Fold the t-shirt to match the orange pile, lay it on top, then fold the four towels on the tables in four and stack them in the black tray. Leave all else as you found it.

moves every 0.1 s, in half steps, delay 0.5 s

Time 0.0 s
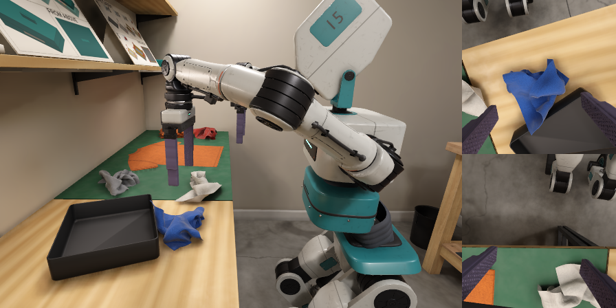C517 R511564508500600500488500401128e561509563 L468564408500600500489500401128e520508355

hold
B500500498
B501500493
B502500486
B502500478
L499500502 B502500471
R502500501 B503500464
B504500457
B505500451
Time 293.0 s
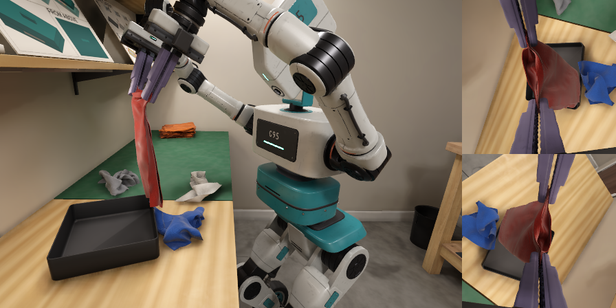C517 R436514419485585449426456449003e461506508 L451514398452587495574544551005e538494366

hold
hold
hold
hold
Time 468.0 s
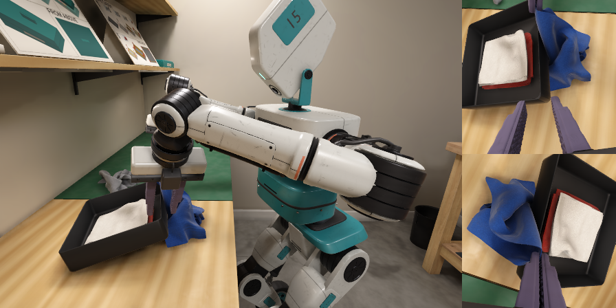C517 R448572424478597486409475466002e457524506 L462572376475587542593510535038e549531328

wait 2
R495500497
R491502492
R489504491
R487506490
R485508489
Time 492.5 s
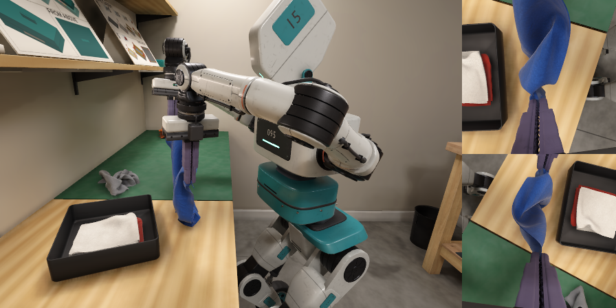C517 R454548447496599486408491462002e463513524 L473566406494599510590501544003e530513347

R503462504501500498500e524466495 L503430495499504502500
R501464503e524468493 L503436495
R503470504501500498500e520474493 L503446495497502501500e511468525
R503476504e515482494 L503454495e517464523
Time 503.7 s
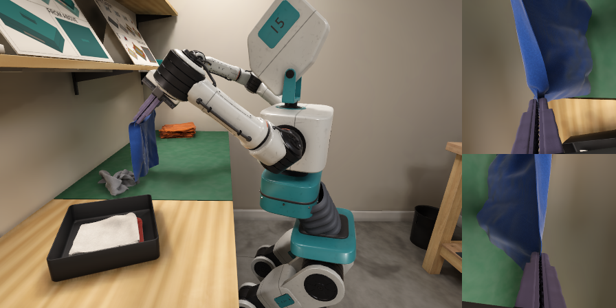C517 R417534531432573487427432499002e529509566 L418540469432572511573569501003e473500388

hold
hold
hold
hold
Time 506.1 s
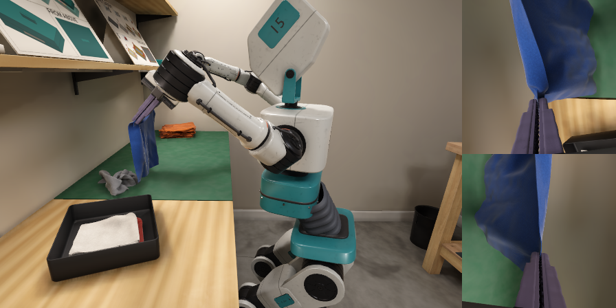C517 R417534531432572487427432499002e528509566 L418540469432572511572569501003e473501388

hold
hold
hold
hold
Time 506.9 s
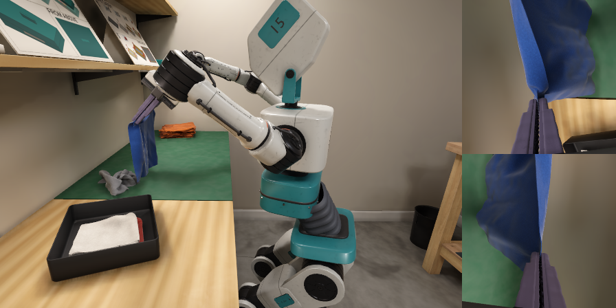C517 R417534531432572487427432499002e528509566 L418540469431572511572569501003e473501388

R504504500 L503504502500498500500
R507508499 L506508501
R509512500 L509512500499500497500
R511514501501500498500 L510514499
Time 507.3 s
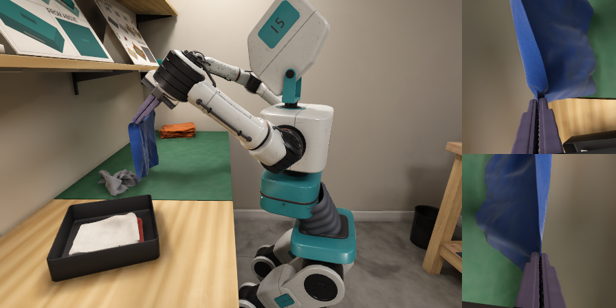C517 R417534531432572487427432499002e528509566 L418540469431572511572569501003e473501388

R515514502502500497500 L513514501499498497500
R518514501 L516516500497498496500
R521516500501502498500 L521518500497498496500
R522518501502502497500 L521518500499498497500
R525518500500500496500 L525518500500500496500
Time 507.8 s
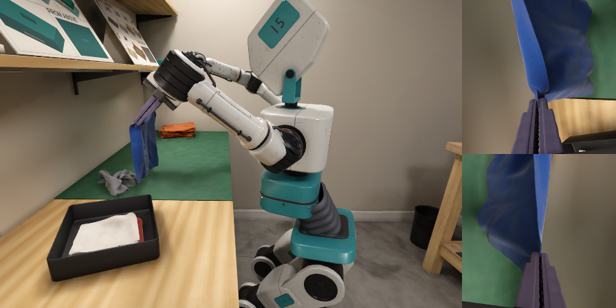C517 R418535530432572487427431499002e529510568 L419542470432573511573568501003e472501388

R531520501500500496500 L530520500500500496500
R538524501501500494500 L534520501498500495500
R543524501499500493500 L538522501499500493500
R546526500499500493500 L541524500499500493500
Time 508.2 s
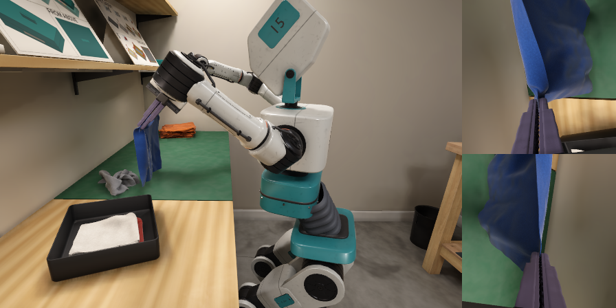C517 R421539531433574488426433499002e531510570 L422545469434574509575567501003e472501389

R546528500499500493500e529498518 L543528501499500493500
R547532501499500493500 L545530502500500491500
R550534501500498491500 L546534500500500491500e503496504
R552540502500498491500 L547538501500500491500
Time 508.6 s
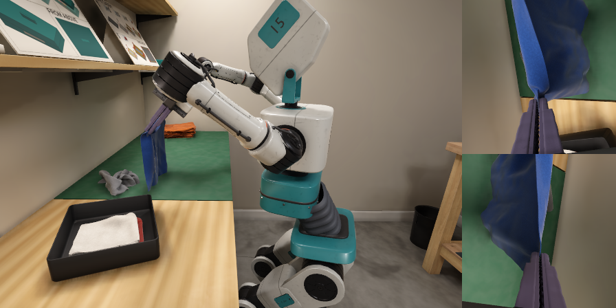C517 R428543531436576489424435499002e535511574 L429550470436576509577564501003e472501389

R555542501500500491500 L550540501499500493500
R555544501500500491500 L552542502500500491500
R556546502500500491500 L552542502500500491500
R556548502500500491500 L552544502500500491500
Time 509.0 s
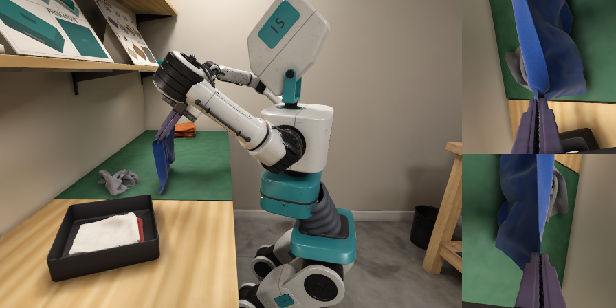C517 R438549531439579489421439499002e541511578 L438556470440580509580560501003e472501389

R556548502500500491500 L553546500500500491500
R556548502500500488500 L551546499500500491500
R556548502500500488500 L550544501500500491500
R555548501500500491500e529512514 L552544502500500491500e497498526
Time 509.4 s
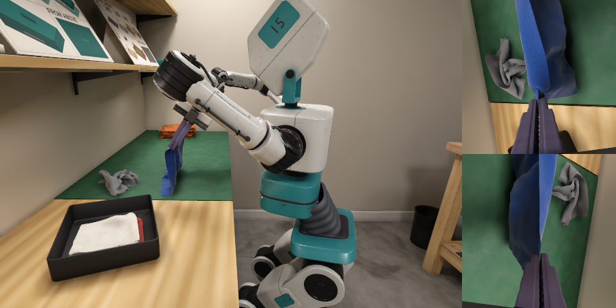C517 R449557531444582489418443499002e547514583 L447563470444583509583556501003e471501391

R556548502499500493500e530510512 L552542502500500491500
R557548500500500491500 L552542502500500491500
R557548500500500491500 L552544502500500491500
R555548501500500491500 L549542502500500491500
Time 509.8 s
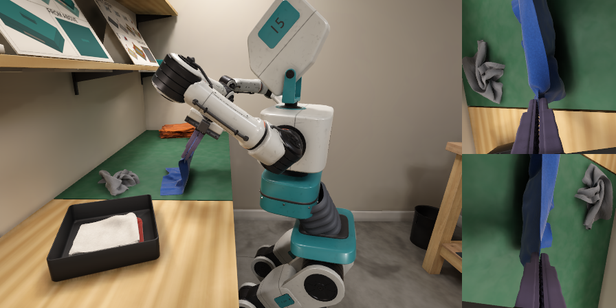C517 R463569531450586489414449499002e553517587 L460574470450586509587550501003e470502394

R552546502500498491500 L547540501499500493500
R547544501500500491500 L543538501499500493500
R543540501500500491500 L538534501500500491500
R538536501500500491500 L535530499500500491500
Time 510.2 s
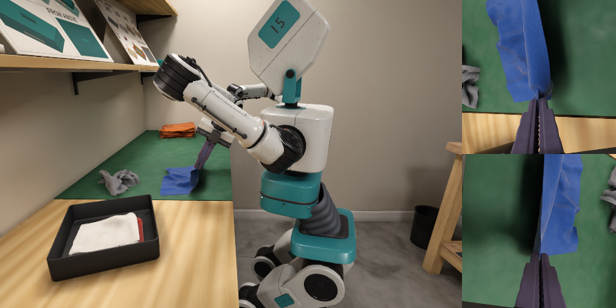C517 R473578532454588489411454499002e560520590 L470582470455589509589545502003e469502400

R534534501500500491500 L531528499500500491500
R530532500500500491500 L525524500500500491500
R525528500500500491500 L522522501500500491500
R519526499499500493500 L518520501499502493500
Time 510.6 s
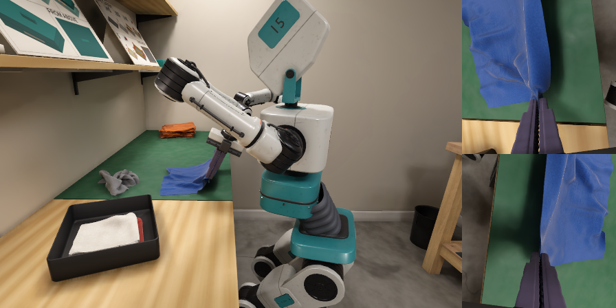C517 R485588532460591489409459498002e565525593 L481592470460591509592540502003e467503408

R513524501499500493500 L511518501499500493500e496506503
R506520501499500493500 L504516500499500493500
R502518501501500494500e489494499 L503514499501500494500
R503516499500500496500 L503512499500500496500
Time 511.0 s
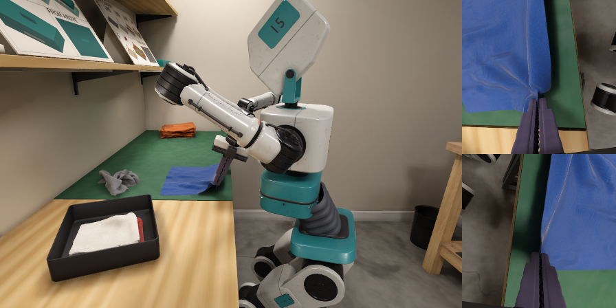C517 R494597532466593490406466499002e567528594 L488599470466594509594534502003e466506412

R501512498500500496500 L500510500500500496500
R500510500 L500510500
R500510500500500496500 L500510500499500497500
hold
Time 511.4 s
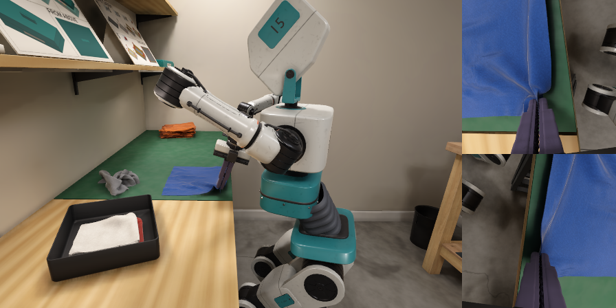C517 R497602532471595489404471499002e566530594 L491603471471595509596529502003e464508413

hold
hold
L500500500500500500500
hold
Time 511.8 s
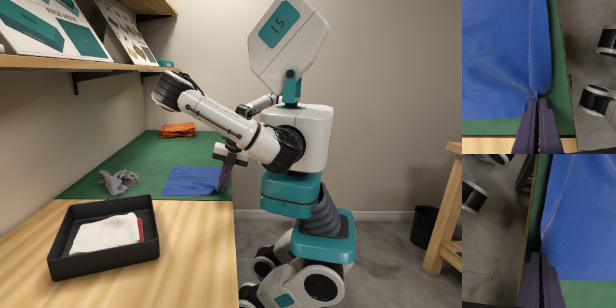C517 R497605532474596490404474499002e564529594 L491605471474596509597525502003e463510412

hold
hold
R502502501500500500514 L500500500500500500513
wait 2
R500502500
hold
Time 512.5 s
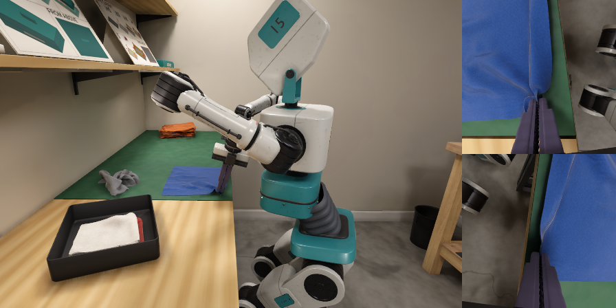C517 R497606532475596490403475499002e564529594 L491605471475596509597525502003e463511412

hold
R500498500 L503500499
R504494500 L507496499501500498500
R507488499501500498500 L510490499500500496500
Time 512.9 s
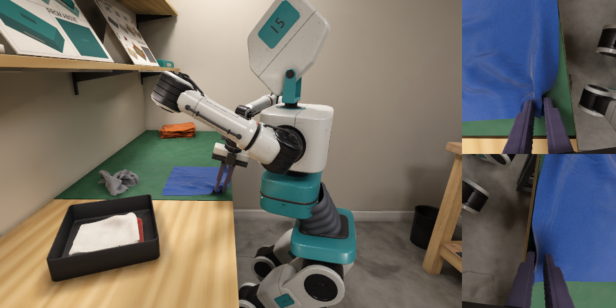C517 R497606532475596490403474499014e564529594 L491605471474596509597525502016e463511412

R509486500 L509486500500500496500
R507484499499500497500 L506486501500500496500
R504484500499500497500 L504484500500500496500
R502484501500500496503 L503484499500500496505
R500484500500498496500 L500484500500500496500
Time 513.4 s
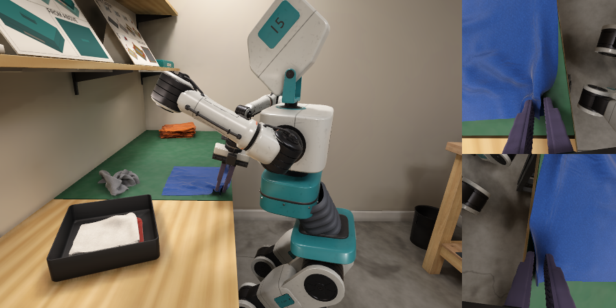C517 R498606532475596490403475499016e564529594 L492605471475596509597525502016e463510412

R496484500501498494508 L496486500499500493509
R481484501502498492500 L487486499498498492500
R466484504503498490505 L478486499499496490504
R456484505503498490500 L469486499499496490500
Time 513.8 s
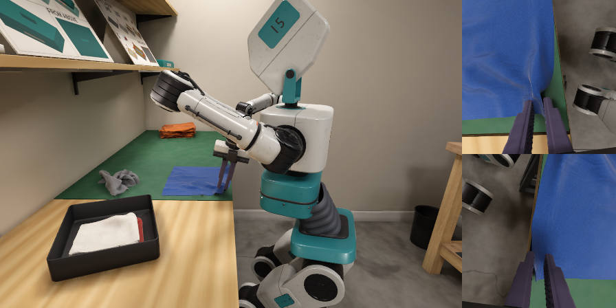C517 R499603532476597490403476499016e565528594 L493602471478597509598522502016e463510410

R449486506503498490504 L464488498499498490504
R447492505503498490500e446486477 L462492499499498490500
R451498505502498492503e452486475 L464498498498498492500
R456502505501500494500 L469504499497498494500
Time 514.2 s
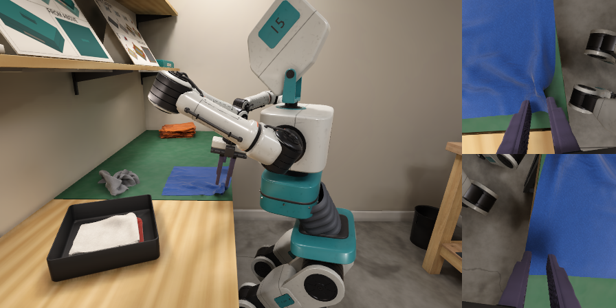C517 R497599532481598490402481497024e562526593 L492598471483598509599517502025e463510405

R459506504503500495500 L470506500498500495504
R461512504503500495500 L470512500500500496500
R462514502503500495504 L473516499499500497500
R467516502502500497500 L475518500499500497500
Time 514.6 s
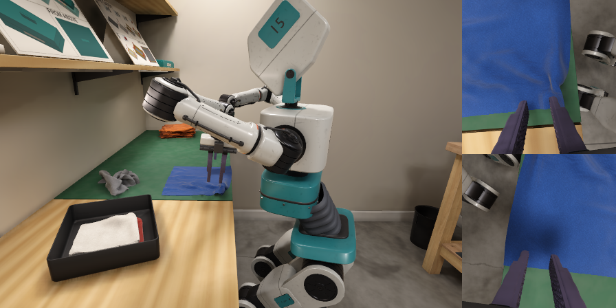C517 R488596533488599492401488496032e550523588 L486596470490599508599510504033e462514397

R469520501500500496500 L478518499500500496504
R471520502500500496500 L479518500500500496500
R474520501502500497503 L480520498499500497500
R478518502 L484518500
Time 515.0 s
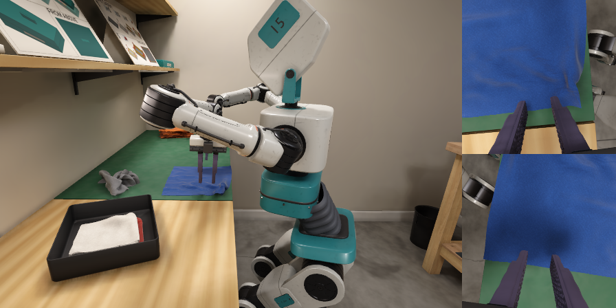C517 R478597534495600494400494495035e541522583 L478597470496600506600504505037e461518394

R484514500501500498500 L488514500498500499500
R491508500
R497502501 L498502499
hold
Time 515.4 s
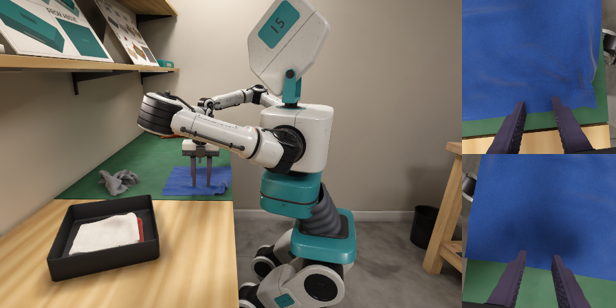C517 R471601534499600494400499495039e534524579 L473601470499600506600501505041e460522393

hold
R497506501 L497506501e501496498
R495514502 L497512501
R495518502 L497516501500498500500
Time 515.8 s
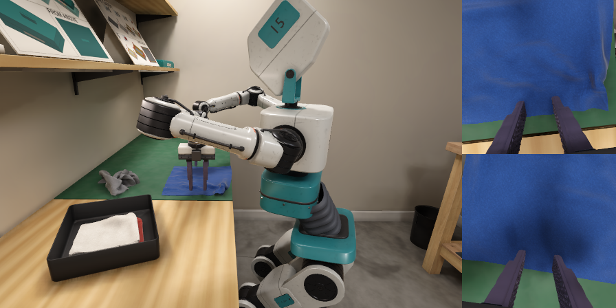C517 R467604535501600495400500495042e530526577 L471604470500600505600500505041e459524393

R496516503 L497516498
R497508501
hold
hold
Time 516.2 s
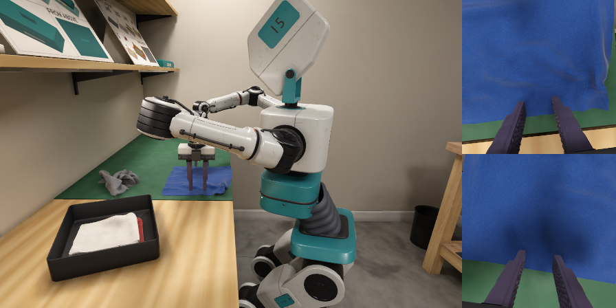C517 R467605535500600495400500495042e530526577 L470605470500600505600500505041e459523393

L499500502
hold
R500502500 L500504500
R500504500 L500506500
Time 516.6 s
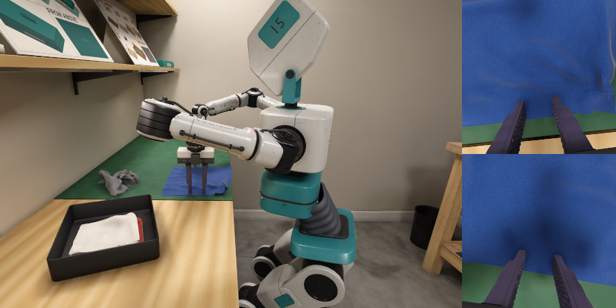C517 R466608535501600495400500495042e529528577 L470608470500600505600500506041e459525393

R500506500 L500508500
L500510500
R500506500
R500508500500502500492 L500508500500500500494
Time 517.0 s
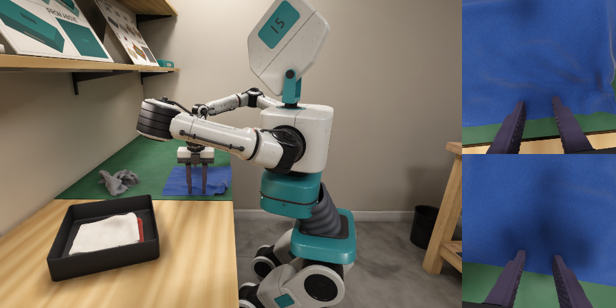C517 R466608535500600495400500495042e529528577 L470608470500600505600500505041e459525394

hold
hold
L500506500
R500508500500498500496 L500508500500500500495
R500506500
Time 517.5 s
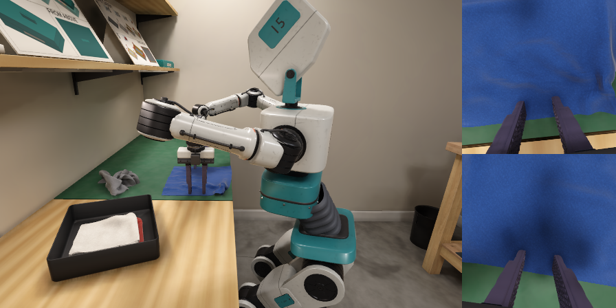C517 R466608535500600495400500495042e529528577 L470608470500600505600500505041e459525394

R500506500500500500493 L498508499500500500494
hold
R500508500498500499496 L498508499500500500494
hold
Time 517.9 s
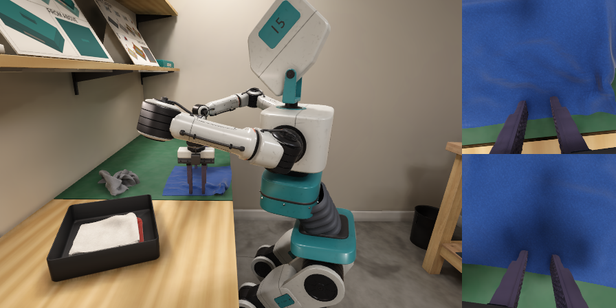C517 R466608535500600495400500496032e529528577 L470608470500600505600500505032e459525394

R500508500500500500493 L500510500500500500494
hold
R500508500500500500495 L500510500500500500494
hold
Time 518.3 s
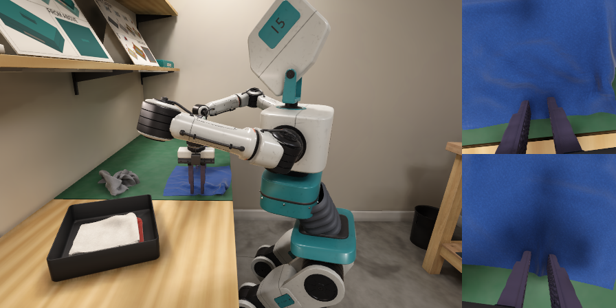C517 R466608535500600496400500495022e529528577 L470608470500600505600500505022e459525394

R500510500498500499494 L498508499501500498494
R502508501498500499494 L498508499501500498494
hold
R503510502
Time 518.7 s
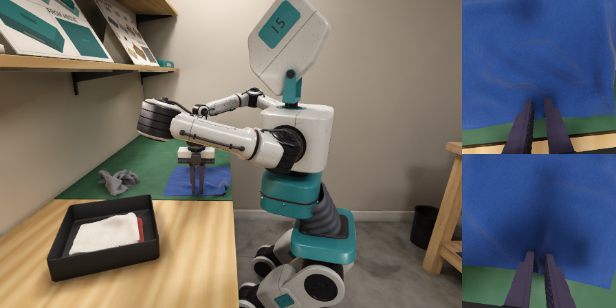C517 R466608535500600496400499495012e529528577 L470608470500600505600500505013e459525394

hold
hold
hold
L499510497
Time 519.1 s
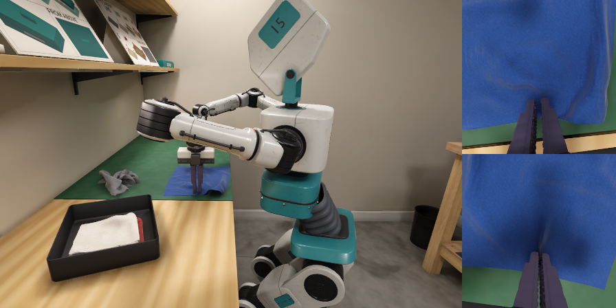C517 R466608535499600495400499496004e529528577 L470608470500600506600500505008e459525394

R503508502
L499508497
R503510502
hold
hold
L499510497
hold
hold
hold
R503508502 L499508497
hold
R503510502
L499510497
hold
hold
hold
L499508497
hold
R503508502
L499510497
hold
R503510502
L499508497
hold
L499510497
hold
hold
hold
hold
L499508497
hold
hold
R503508502 L499510497
hold
R503510502
hold
L499508497
hold
L499510497
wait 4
L499508497
hold
hold
R503508502 L499510497
hold
R503510502
hold
hold
L500500500500500500500
L499500497502500501510
L499496497
L499494497504500500522
L498494499507500499500
L499496497509500500510
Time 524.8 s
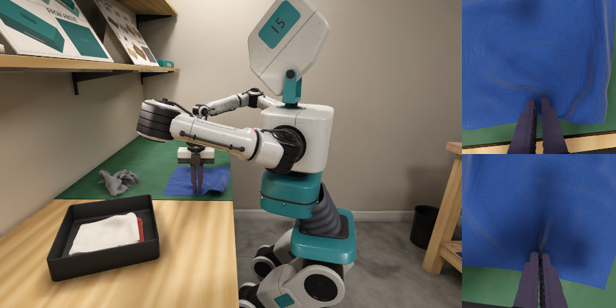C517 R466608535499600495400499496004e530528577 L470608470500600506600500505008e459525393

L499500497511500501500
L499500497512500502507
L500502496511500501500
L499502497507500499500
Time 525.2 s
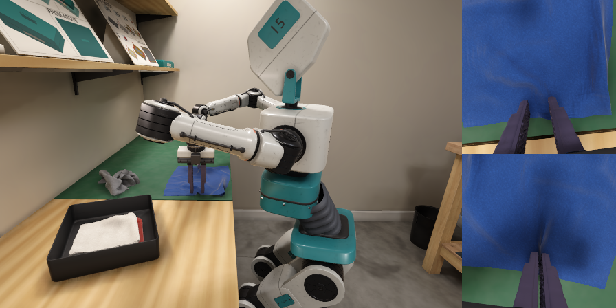C517 R466608535499600494400499496004e530528577 L470607469500600509600500505029e459525391

hold
L500500500
L500500500
hold
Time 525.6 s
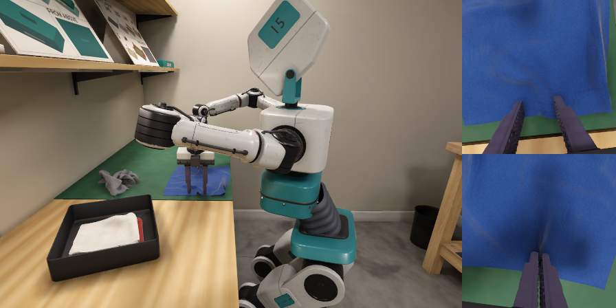C517 R466608535499600495400499496004e530528577 L470606469498599517600501505046e460527385

hold
L502502501502500501500
L506504501
L506504501501502498500
L506504501
hold
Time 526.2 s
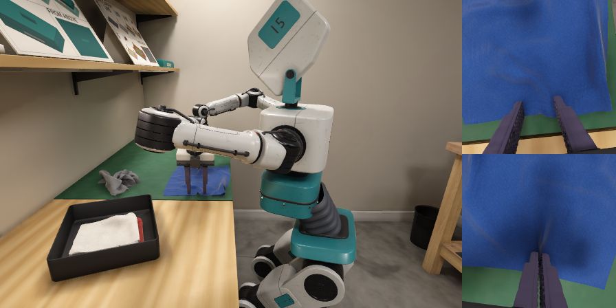C517 R466608535499600495400499496004e530528577 L470606468499598519600500505046e461528382

hold
hold
L499502502
L499504502
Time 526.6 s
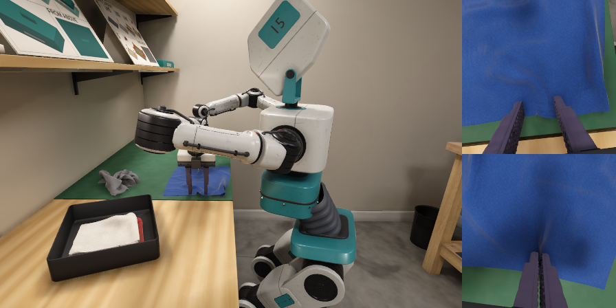C517 R466608535499600495400499496004e530528577 L471607468499598520600500505046e461528382

L499506502
L499506502
L499508502
hold
L499508502500500500492
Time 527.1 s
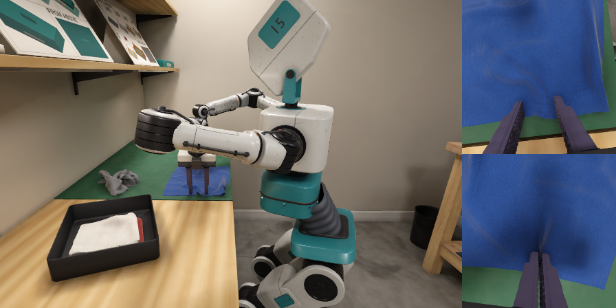C517 R466608535499600495400499496004e530528577 L471607468499598520600500504046e461528382

L499506502
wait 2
L499508502
hold
L499506502502500501496
hold
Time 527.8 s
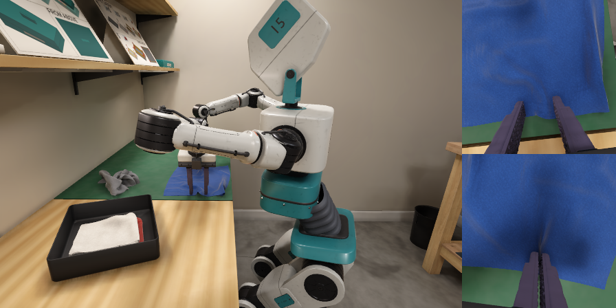C517 R466608535499600495400499496004e530528577 L471608469499598520600500504039e461528382

hold
hold
L500506500500498500494
hold
hold
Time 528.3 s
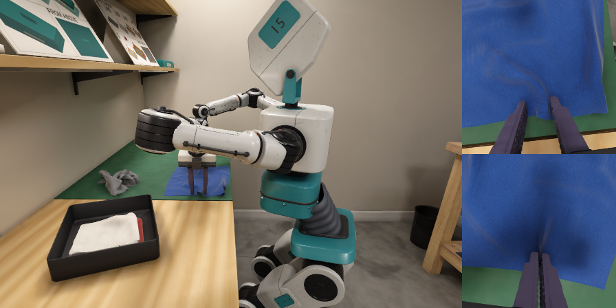C517 R466608535499600495400499496004e530528577 L471607469499598520600500504036e461528382

hold
L497508501500500500495
hold
hold
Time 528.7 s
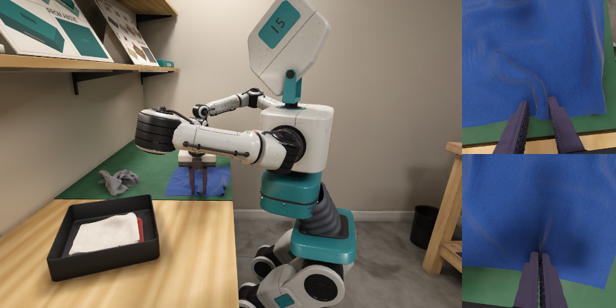C517 R466608535499600495400499496004e530528577 L472607469499598520600500505030e461528382

hold
L498508499500500500494
hold
L500508500
hold
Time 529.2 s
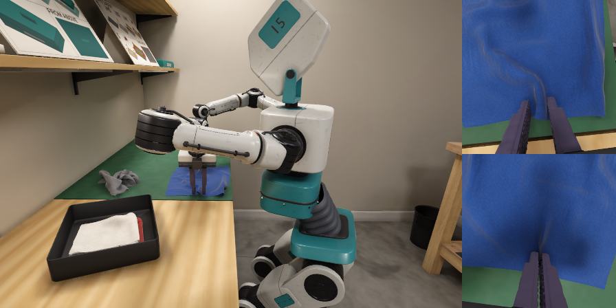C517 R466608535499600495400499496004e530528577 L472608469499598521600500505026e461529382

L500508500498500499495
hold
hold
hold
L500508500500500500494
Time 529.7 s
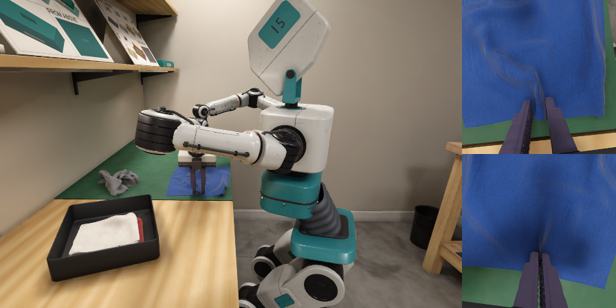C517 R466608535499600495400499496004e530528577 L471607469499598521600500505021e461529382

hold
hold
hold
L500508500500500500494
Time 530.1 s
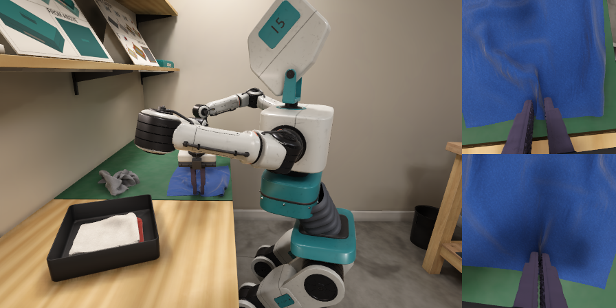C517 R466608535499600495400499496004e530528577 L472608469499598520600500505017e461529382

L500508500500500500494
L501508498
hold
hold
hold
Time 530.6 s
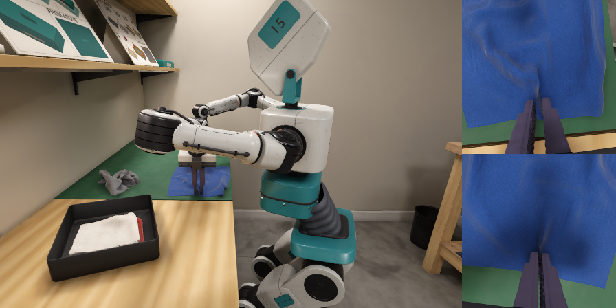C517 R466608535499600495400499496004e530528577 L472608469499598520600500505012e461529382

hold
hold
L501510498
hold
hold
hold
L501508498
hold
hold
L501510498
hold
hold
hold
L501508498
hold
hold
L501510498
hold
hold
hold
L501508498
hold
hold
L501510498
hold
hold
hold
L501508498
hold
hold
L501510498
hold
hold
hold
L501508498
hold
hold
L501510498
hold
hold
hold
L501508498
hold
hold
L501510498
hold
hold
hold
L501508498
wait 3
R503508502
R503506502 L501506498
R503504502 L501504498
hold
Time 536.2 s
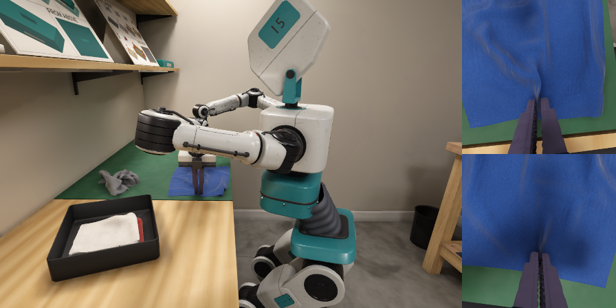C517 R466608535499600495400499496004e530528577 L471607469499598521600500505007e461529382

R503502502501498498495 L501502498
R502500501 L501500498
hold
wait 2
R500494500 L502494501
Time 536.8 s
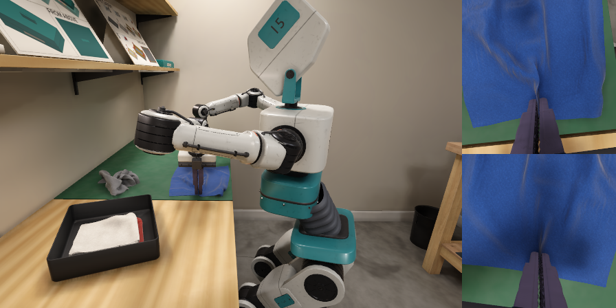C517 R466608535499600495400499496004e530528577 L471607469499598521600500505003e461529382

R500488500 L502486501
R500482500 L499482502
R500478500 L497480501500498500500
R500474500 L499476502
